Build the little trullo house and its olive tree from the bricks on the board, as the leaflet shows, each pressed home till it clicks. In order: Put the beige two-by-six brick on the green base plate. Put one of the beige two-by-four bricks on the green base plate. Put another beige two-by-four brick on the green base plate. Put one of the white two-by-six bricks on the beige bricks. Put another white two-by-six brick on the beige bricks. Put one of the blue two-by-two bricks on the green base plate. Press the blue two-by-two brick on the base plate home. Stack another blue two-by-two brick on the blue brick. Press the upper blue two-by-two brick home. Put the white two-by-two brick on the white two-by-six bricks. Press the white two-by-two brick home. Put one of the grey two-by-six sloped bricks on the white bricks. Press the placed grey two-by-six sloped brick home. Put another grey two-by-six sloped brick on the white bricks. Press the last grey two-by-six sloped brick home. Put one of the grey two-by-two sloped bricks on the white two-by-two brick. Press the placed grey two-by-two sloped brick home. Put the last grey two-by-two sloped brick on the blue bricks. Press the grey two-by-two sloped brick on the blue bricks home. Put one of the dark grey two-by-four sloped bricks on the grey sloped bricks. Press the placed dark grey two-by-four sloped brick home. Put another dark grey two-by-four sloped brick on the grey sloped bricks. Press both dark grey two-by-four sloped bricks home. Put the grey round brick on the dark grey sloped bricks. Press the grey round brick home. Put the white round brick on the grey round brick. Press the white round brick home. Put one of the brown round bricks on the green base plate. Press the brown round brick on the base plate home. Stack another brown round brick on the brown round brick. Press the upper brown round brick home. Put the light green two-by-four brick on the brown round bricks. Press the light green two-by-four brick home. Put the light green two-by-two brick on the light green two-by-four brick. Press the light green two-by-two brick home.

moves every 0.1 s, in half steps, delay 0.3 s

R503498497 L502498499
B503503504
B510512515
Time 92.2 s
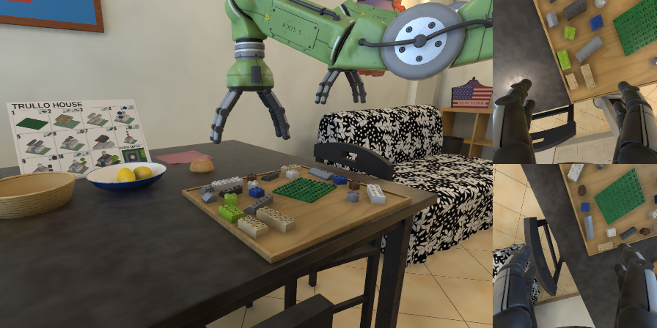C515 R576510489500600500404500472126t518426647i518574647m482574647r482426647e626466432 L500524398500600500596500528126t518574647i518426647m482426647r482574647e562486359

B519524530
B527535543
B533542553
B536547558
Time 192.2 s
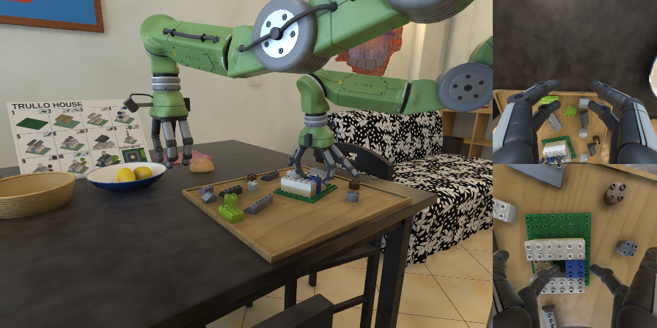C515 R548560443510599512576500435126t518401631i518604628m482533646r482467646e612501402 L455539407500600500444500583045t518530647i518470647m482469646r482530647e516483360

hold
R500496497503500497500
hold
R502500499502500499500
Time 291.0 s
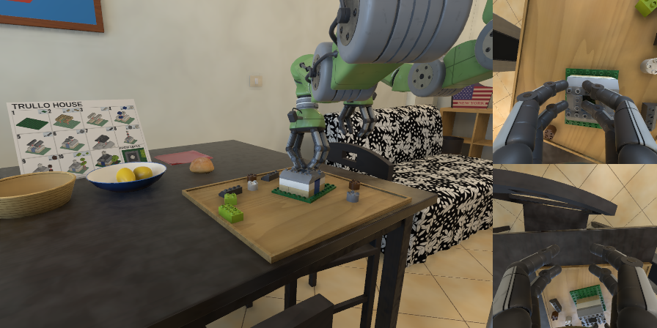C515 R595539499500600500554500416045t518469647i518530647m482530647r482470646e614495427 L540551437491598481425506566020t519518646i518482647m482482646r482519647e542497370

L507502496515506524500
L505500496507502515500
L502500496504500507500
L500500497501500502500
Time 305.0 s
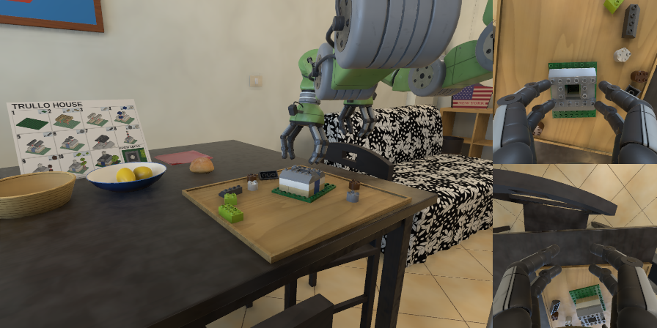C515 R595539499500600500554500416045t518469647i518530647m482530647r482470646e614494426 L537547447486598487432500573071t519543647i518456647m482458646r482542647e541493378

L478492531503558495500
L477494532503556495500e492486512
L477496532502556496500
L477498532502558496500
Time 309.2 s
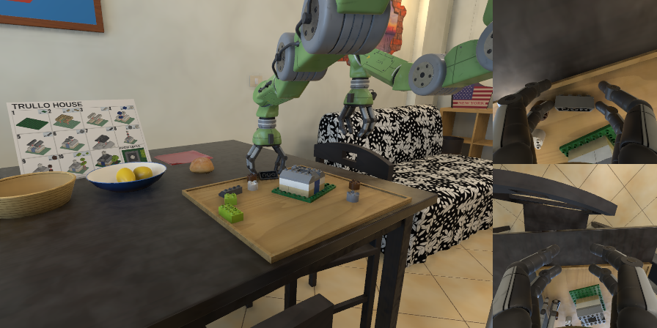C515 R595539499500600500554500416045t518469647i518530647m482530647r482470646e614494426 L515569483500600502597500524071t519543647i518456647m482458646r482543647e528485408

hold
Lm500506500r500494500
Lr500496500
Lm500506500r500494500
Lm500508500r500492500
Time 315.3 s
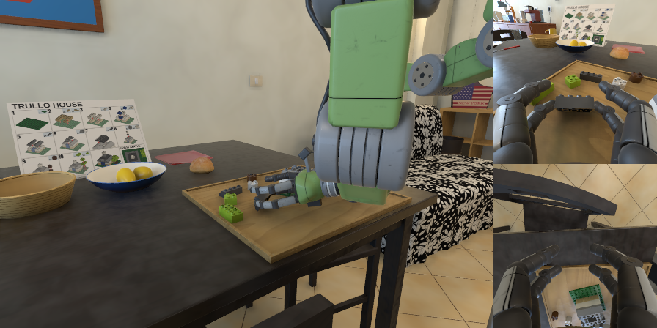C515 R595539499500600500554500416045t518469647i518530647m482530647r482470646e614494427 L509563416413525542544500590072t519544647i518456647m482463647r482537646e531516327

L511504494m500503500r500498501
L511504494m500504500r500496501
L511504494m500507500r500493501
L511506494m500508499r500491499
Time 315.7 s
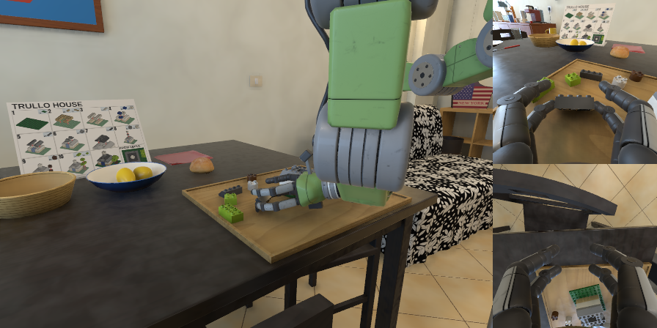C515 R595539499500600500554500416045t518469647i518530647m482530647r482470646e614494427 L510564415413525542544500590072t519544647i518456647m482462647r482538646e531516328

L511508494m500510499r500489498
L511508494
L509508495
L506508495m500502499r500498499
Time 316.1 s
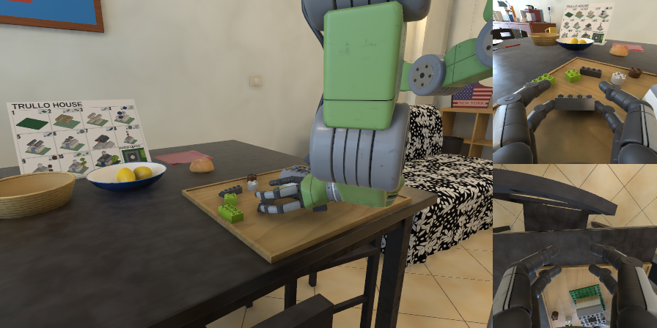C515 R595539499500600500554500416045t518469647i518530647m482530647r482470646e614494427 L512565414413525542544500590072t519544647i518456647m482462647r482538648e530517328

L505506496m500504499r500497499
L503504497m500506499r500496498
Lm500508499r500493498
Lm500510499r500492499
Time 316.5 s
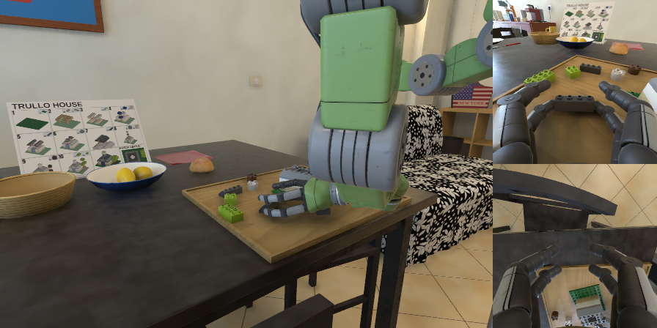C515 R595539499500600500554500416045t518469647i518530647m482530647r482470646e614494427 L514568413413525542544500590072t519544647i518456647m482462647r482538647e531517330

Lm500511499r500490499
L500500497
hold
Lm500489500r500509500
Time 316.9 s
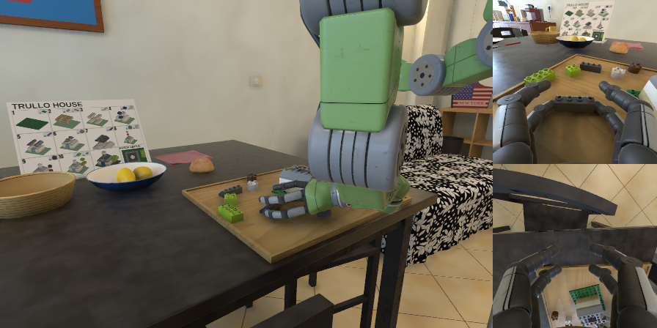C515 R595539499500600500554500416045t518469647i518530647m482530647r482470646e614494427 L514568413413525542544500590072t519544647i518456647m482462646r482538646e531517330

Lm500480499r500516500
Lm500479499r500521499
Lm500479497r500512499
Lm500493499r500504499
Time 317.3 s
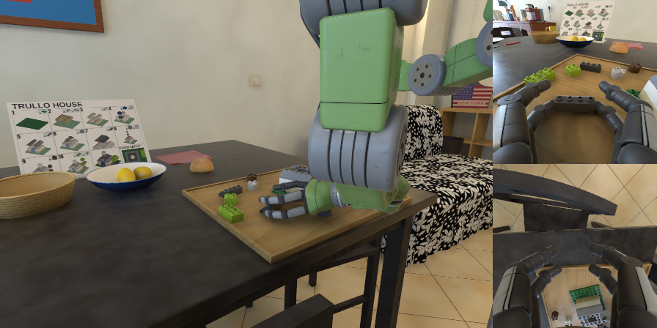C515 R595539499500600500554500416045t518469647i518530647m482530647r482470646e614494427 L514568413413525542544500590072t519544647i518456647m482462647r482539646e531517330

Lm500506500r500494500
Lm500512502r500492501
Lm500512501r500492501
Lm500507501
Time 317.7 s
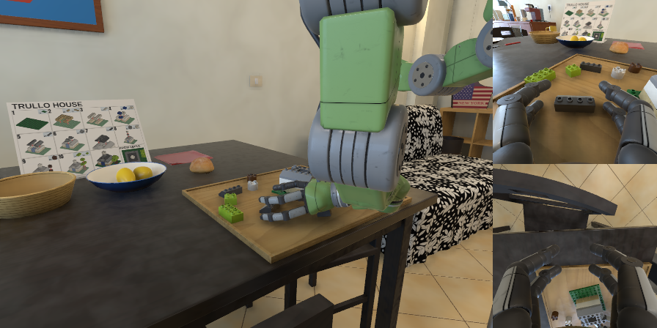C515 R595539499500600500554500416045t518469647i518530647m482530647r482470646e614494427 L514568413413525542544500590072t519544647i518456647m482439645r482555645e531517330

Lr500497500
hold
hold
Lm500501500
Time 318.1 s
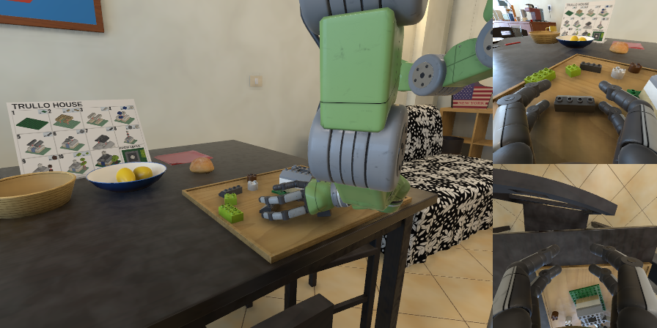C515 R595539499500600500554500416045t518469647i518530647m482530647r482470646e614494427 L514568413413525542544500590072t519544647i518456647m482452647r482547646e531517330

L502496499t500502500i500498500m500502500
L502488499
L500476497t500502500
L499460498
L500450500
L500456497
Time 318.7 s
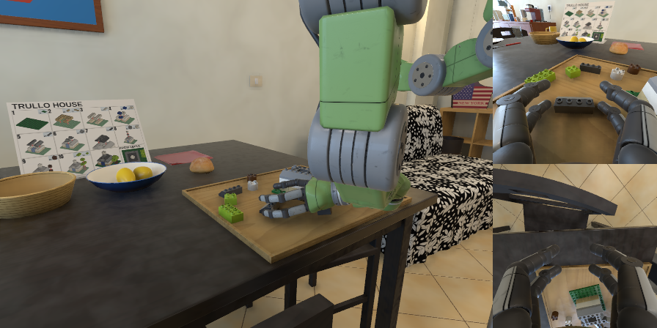C515 R595539499500600500554500416045t518469647i518530647m482530647r482470646e614494427 L515566413413526542544500590075t519546647i518454647m482454647r482547646e530517330

L500468497500500500500
L499478498498500494500
L497484500493500485500
L496488501487500475500
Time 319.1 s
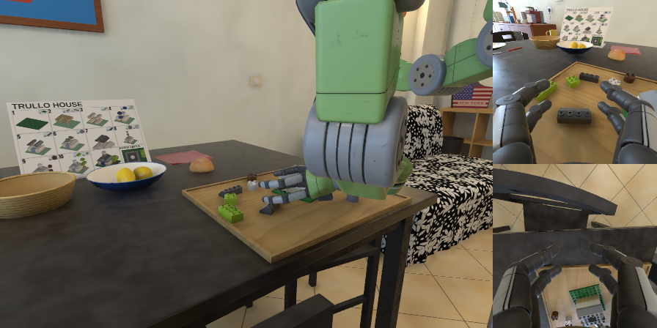C515 R595539499500600500554500416045t518469647i518530647m482530647r482470646e614494427 L514558413413526542544500590076t519546647i518454647m482454647r482547646e529515327

L494492502482500466500
L491494502479500455500
L490494503477500449500
L491494505475500448500
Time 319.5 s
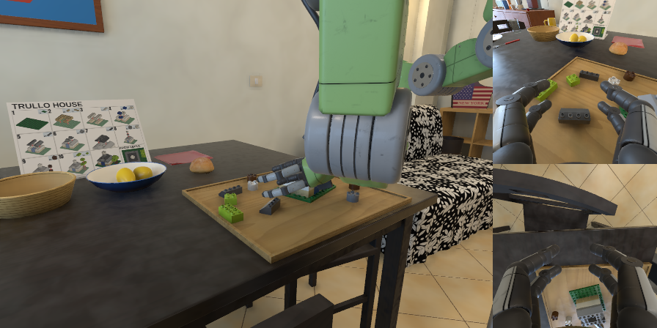C515 R595539499500600500554500416045t518469647i518530647m482530647r482470646e614494427 L514555414418541540544501590076t519546647i518454647m482454647r482547646e528513324

L491496505475500448500
L490498503474500446500
L488500505474502446500
L489502506477502449500
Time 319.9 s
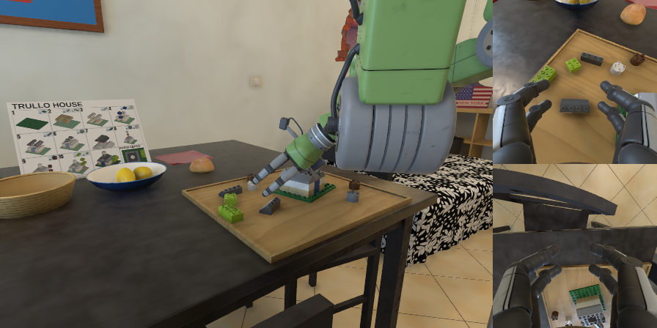C515 R595539499500600500554500416045t518469647i518530647m482530647r482470646e614494427 L512555414439573529544501590076t519546647i518454647m482454647r482547646e533510320

L491504505479500452500
L491504502481500458500
L491504502482500466500
L494508502487500475500
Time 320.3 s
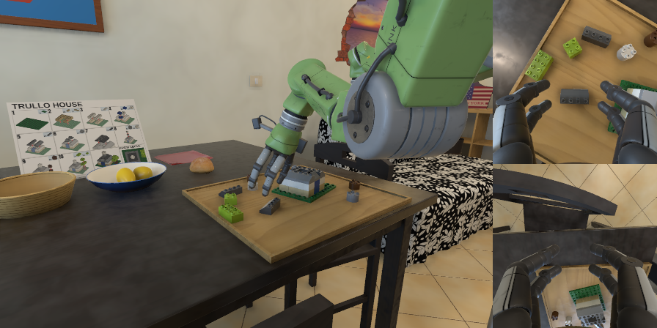C515 R595539499500600500554500416045t518469647i518530647m482530647r482470646e614494427 L511556415471595514545500589076t519546647i518454647m482454647r482547646e541509329

L497512500492500484500
L499514498496500493500
L500512497
L500508497
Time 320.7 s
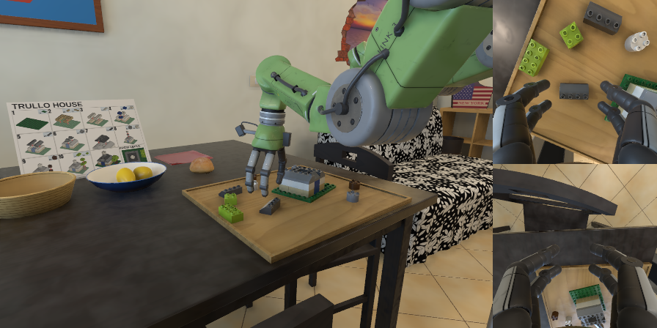C515 R595539499500600500554500416045t518469647i518530647m482530647r482470646e614494426 L510559416494600503545500589076t519546647i518454647m482454647r482547646e539507342

L500506497
L500504500
hold
hold
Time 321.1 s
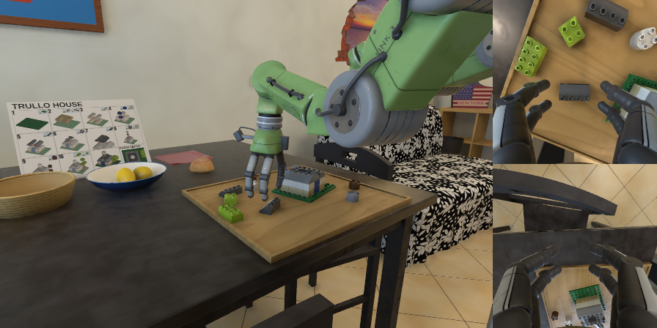C515 R595539499500600500554500416045t518469647i518530647m482530647r482470646e614494426 L510561416495600502545500589076t519546647i518454647m482454647r482547646e539508342

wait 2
L500508497
L500518497
L500526497
L502528499
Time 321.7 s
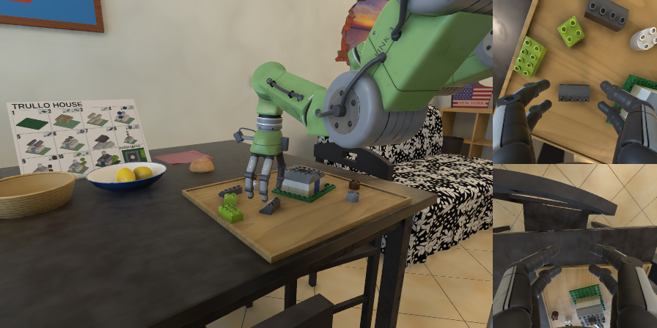C515 R595539499500600500554500416045t518469647i518530647m482530647r482470646e614494426 L510561416495600502545500589076t519546647i518454647m482454647r482547646e539508342

L502524499
L502520499
L500516497
L500510497
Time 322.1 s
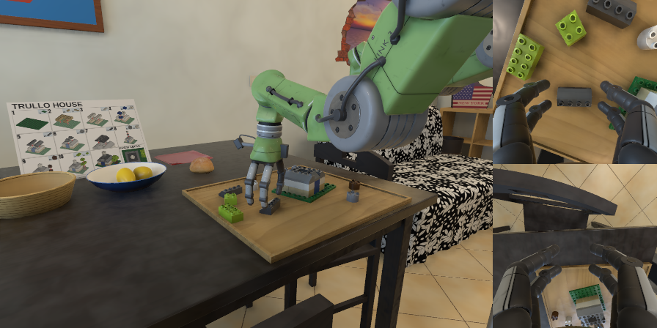C515 R595539499500600500554500416045t518469647i518530647m482530647r482470646e614494426 L510566416495600502545500589076t519546647i518454647m482454647r482547646e539509342

L499506498
hold
hold
hold
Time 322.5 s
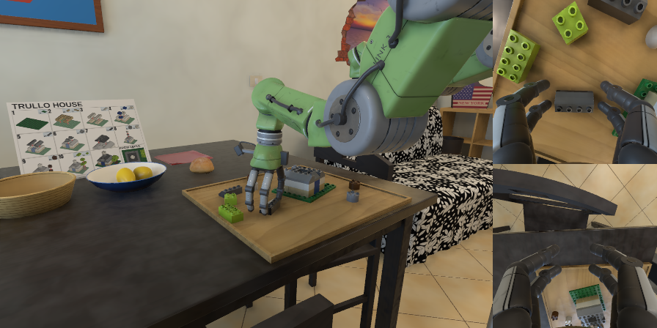C515 R595539499500600500554500416045t518469647i518530647m482530647r482470646e614494426 L510570416495600502545500589076t519546647i518454647m482454647r482547646e539510342

Lt500501500i500498500m500510500r500489500
L502500499
hold
Lt500501500
Lm500505500r500496501
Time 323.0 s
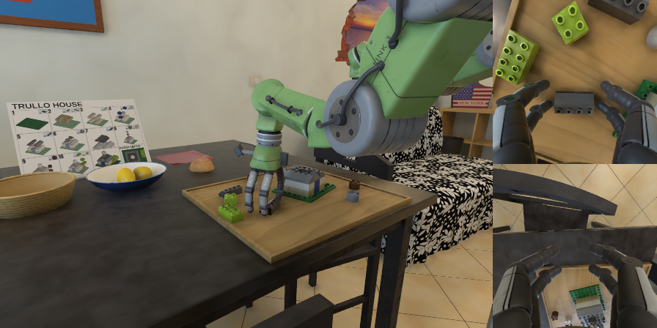C515 R595539499500600500554500416045t518469647i518530647m482530647r482470646e614494426 L510570416495600502545500589077t519546647i518453647m482458647r482542646e539510342

Lm500508499r500494501
Lm500510499r500492501
Lm500512499r500490500
Lm500513498r500489499
Lm500515498r500487498
hold
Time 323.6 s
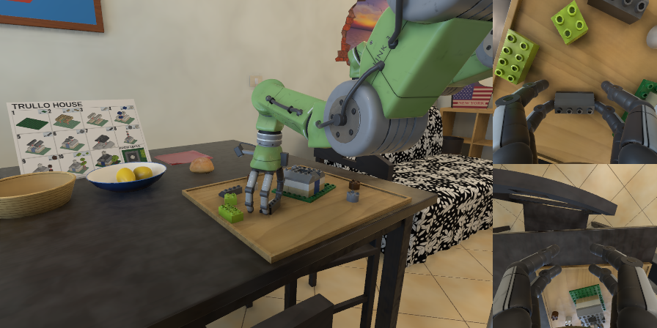C515 R595539499500600500554500416045t518469647i518530647m482530647r482470646e614494426 L510570416495600502545500589079t519547647i518452647m482462647r482538647e539510342

hold
L500488497
L502476499500502500500
L505458503500508500500m500502500r500498499
L510444510500516500500m500503500r500497498
L520440518500530500500m500504499r500496497
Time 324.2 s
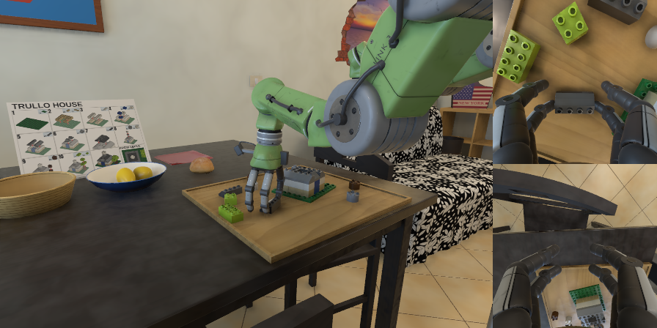C515 R595539499500600500554500416045t518469647i518530647m482530647r482470646e614494426 L510569416495600503545500589079t519547647i518452647m482463647r482537647e539510342

L527442527500542500500m500506499r500494497
L532450533499550498500m500508498r500491498
L535458536499554498500m500509498r500490499
L536464538499556498500
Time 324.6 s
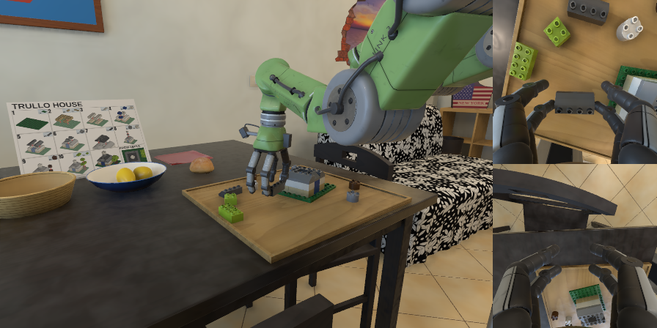C515 R595539499500600500554500416045t518469647i518530647m482530647r482470646e614494426 L513558419496600504559500581079t519547647i518452647m482462647r482538646e539507343

L536470538500556500500
L535476536502556499500
L536478535500556497500
L538480536500556497500
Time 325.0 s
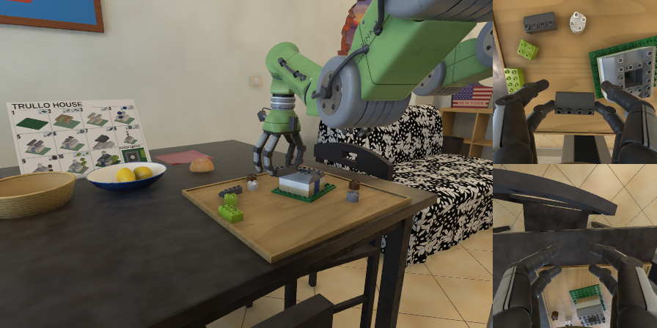C515 R595539499500600500554500416045t518469647i518530647m482530647r482470646e614494426 L520549427497600504586500552079t519547647i518452647m482462646r482538645e537503349

L538484536500556500500
L536488538500556500500
L536490538502558499500
L536494538502558499500
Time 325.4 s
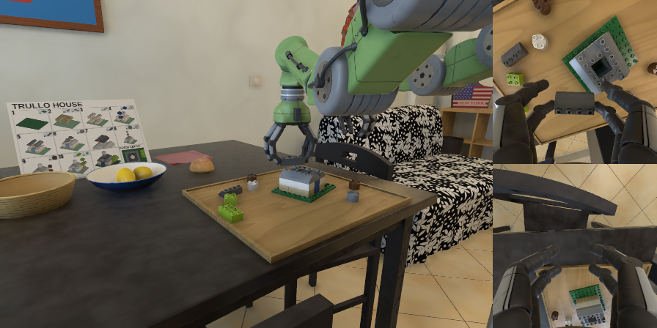C515 R595539499500600500554500416045t518469647i518530647m482530647r482470646e614494426 L529545436500600504600500507079t519547647i518452647m482462646r482538645e537498358

L536496535502556499500
L533500535502552499500
L531506532502548499500
L526512525500542500500
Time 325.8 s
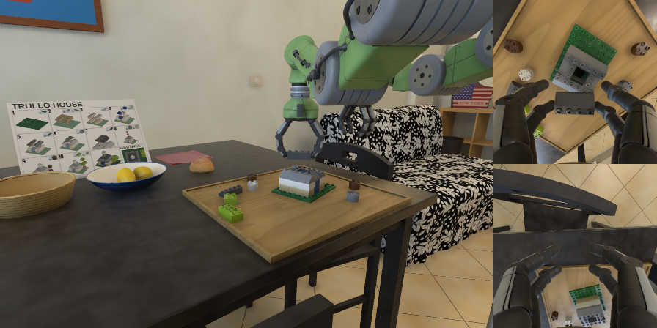C515 R595539499500600500554500416045t518469647i518530647m482530647r482470646e614494426 L537544444502600503594500466079t519547647i518452647m482462646r482538645e538495366

L522516521500534500500
L516520513502522499500
L508524506502512499500
L503520500
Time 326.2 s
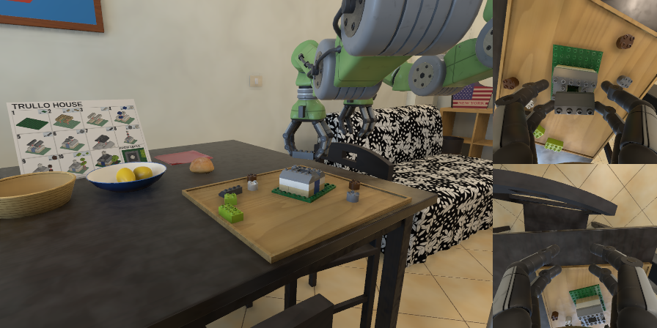C515 R595539499500600500554500416045t518469647i518530647m482530647r482470646e614494426 L543546450503600502579499438079t519547647i518452647m482462646r482538645e540494372

L500514497
L500508497
L499506498
L499504498
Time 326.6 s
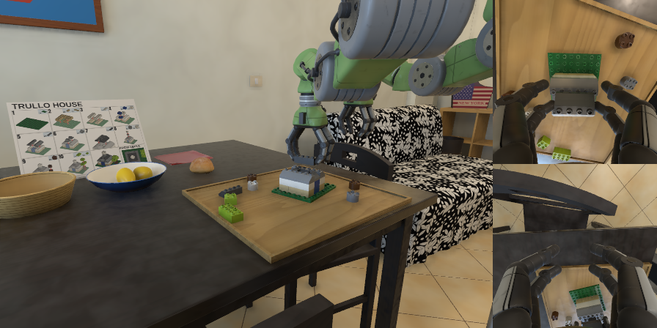C515 R595539499500600500554500416045t518469647i518530647m482530647r482470646e614494426 L544550451503600502575499434079t519547647i518452647m482462646r482538645e540494373

hold
L500500497
L500500497500502500500
hold
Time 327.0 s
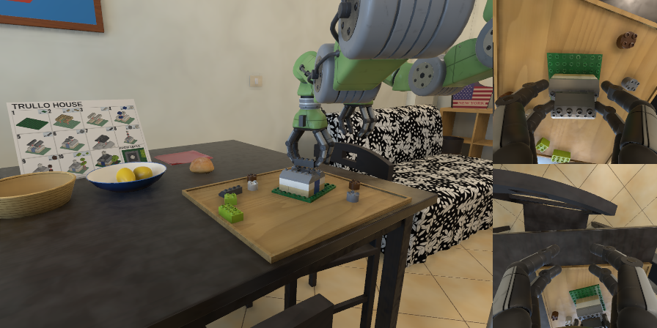C515 R595539499500600500554500416045t518469647i518530647m482530647r482470646e614494426 L544552452503600503575499434079t519547647i518452647m482462646r482538645e540495373

hold
L497504497503498500500
L496508495504498502500
L496508495
L500504497
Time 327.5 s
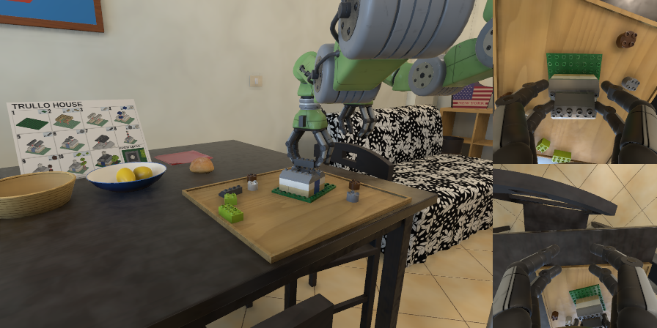C515 R595539499500600500554500416045t518469647i518530647m482530647r482470646e614494426 L544552452503600503575499434079t519547647i518452647m482462646r482538645e540496372

L500502497
L500502497
L499504498
hold
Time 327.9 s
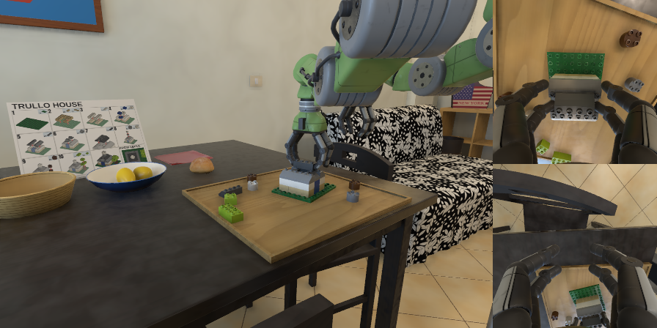C515 R595539499500600500554500416045t518469647i518530647m482530647r482470646e614494426 L543553451502600504575501434079t519547647i518452647m482462646r482538645e540496372

L500502497
Lm500503501r500497502
Lm500504502r500496503
Lm500506502r500493503
